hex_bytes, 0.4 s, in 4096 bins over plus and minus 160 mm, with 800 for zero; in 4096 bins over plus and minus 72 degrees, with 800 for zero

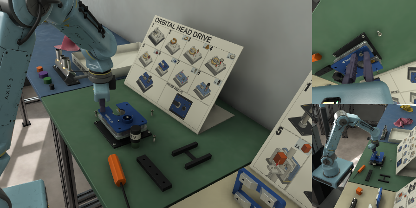R -143 467 749, 1 100 0, -20 0 98, 15. Base. Camera 542, 3 52 85, 100 -5 0

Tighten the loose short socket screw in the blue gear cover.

8427E48017FC7FA2D1C8E800800800
